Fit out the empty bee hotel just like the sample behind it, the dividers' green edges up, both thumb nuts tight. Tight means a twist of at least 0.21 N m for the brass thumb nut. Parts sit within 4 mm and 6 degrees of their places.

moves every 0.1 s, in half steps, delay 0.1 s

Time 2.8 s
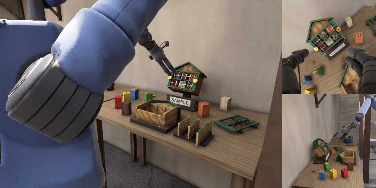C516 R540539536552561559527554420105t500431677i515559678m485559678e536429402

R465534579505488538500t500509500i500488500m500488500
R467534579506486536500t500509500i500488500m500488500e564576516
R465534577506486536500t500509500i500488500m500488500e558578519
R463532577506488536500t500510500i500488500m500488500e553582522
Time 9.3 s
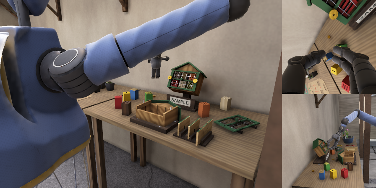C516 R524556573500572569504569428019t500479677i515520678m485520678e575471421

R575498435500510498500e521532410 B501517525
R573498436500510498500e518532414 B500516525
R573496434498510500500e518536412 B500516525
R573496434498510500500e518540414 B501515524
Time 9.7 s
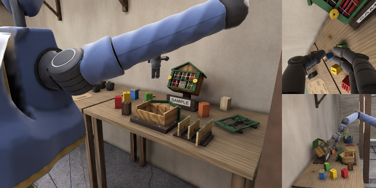C516 R523556573500572570505569428019t500479677i515520678m485520678e574477419

R573498438500510500500e516540413 B501515523
R572498440500510500500e514540415 B500515523
R568498439500510500500e511544417 B500515523
R564496441500510498500e511546421 B501515522
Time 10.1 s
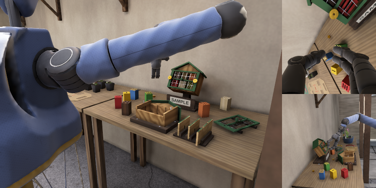C516 R523556573500572569504569428019t500479677i515520678m485520678e572485417

R566498443498510498500e510546425 B501514522
R565498445498510500500e507546428 B500514521
R563498445498508500500e508550426 B500514521
R561496444500508500500e505552428 B501513520
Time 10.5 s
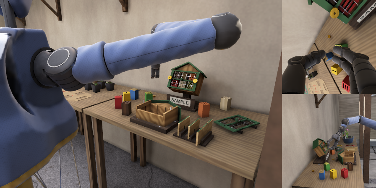C516 R523556574501572569504569428019t500479677i515520678m485520678e569494416

R559496448500508500500 B501512520
R558498452500508500500 B500512519
R556498451498508498500 B500513519
R552496453498508498500 B500512518
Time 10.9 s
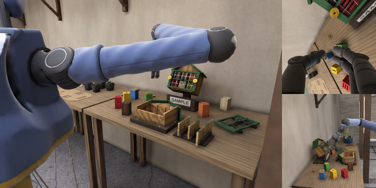C516 R523556574500572570504569428019t500479677i515520678m485520678e565506415

R547496456500508498500 B501511516
R549496456500508500500 B501510516
R548498460500506500500 B500510515
R544496461500506500500 B500510515
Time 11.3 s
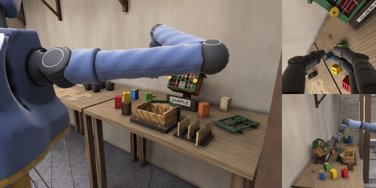C516 R522556574500572569504569428019t500479677i515520678m485520678e560519416

R538496462500506500500 B501509514
R537496466498506498500 B500508513
R536498470 B500508512
R534498468500504500500 B500507511
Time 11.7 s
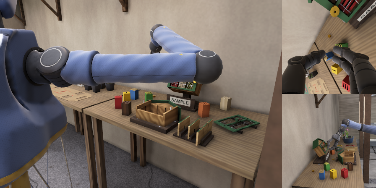C516 R522556574501572569504569428019t500479677i515520678m485520678e557524418

R530496471500506500500e495536473 B501507510
R527496475e495534481 B501506510
R522496480500504500500 B500505508
R522498480 B500505507
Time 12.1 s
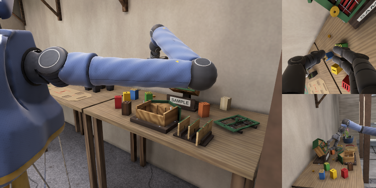C516 R522556574500572569505569428019t500479677i515520678m485520678e554531420

R520496479500502500500 B500505507
R515496485498502498500 B500504506
R510496488 B500503505
R510496490500502500500 B500502504
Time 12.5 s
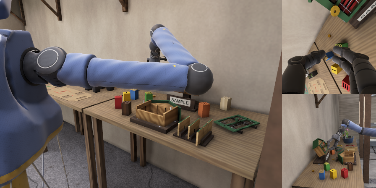C516 R522556574500572569505569428019t500479677i515520678m485520678e551536421

R506498491 B500502503
R503498493
hold
hold
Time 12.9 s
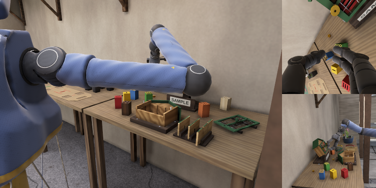C516 R522556574500572569505569428019t500479677i515520678m485520678e550537421

hold
R508492481502500488500
R519486461502498476500
R527484444504496470500e489528451
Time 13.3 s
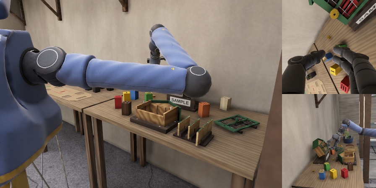C516 R524555570506571570511569429019t500479677i515520678m485520678e550540418

R531484434503496464500e487524441
R536486425501496462500
R539488420499496461500
R539490422496496465500
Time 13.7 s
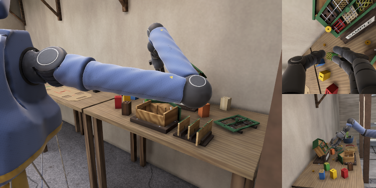C516 R532553557520567571529565430019t500479677i515520678m485520678e547544409

R539492420494496468500e476530430
R538494416493496470500e469518413
R542498406491494470500e461520403
R543500402489492472500e455520402
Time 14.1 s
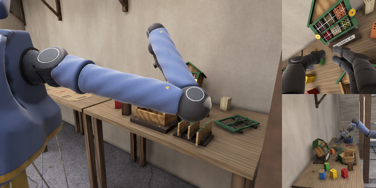C516 R541552539533564570546554429019t500479677i515520678m485520678e542551395

R543504402486492477500e453518404
R543506402485492481500e450516409
R541510402485492483500e445514410
R541512402485492485500e443508412
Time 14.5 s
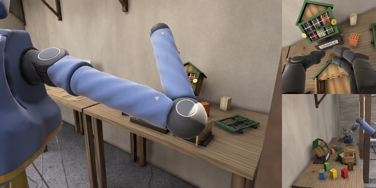C516 R551554517539565565559537428019t500479677i515520678m485520678e532554374

R538514403482492488500e445502414
R539516401481490492500e445496423
R540518404481490494500e446490427
R540520404481490494500e447486433
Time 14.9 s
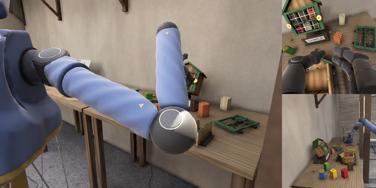C516 R560558495540570560566523429019t500479677i515520678m485520678e520554356

R538518403481490494500e447482435
R536518403480490496500e451478444
R538518403480490496500e453474446
R537524411482490497500e451464446
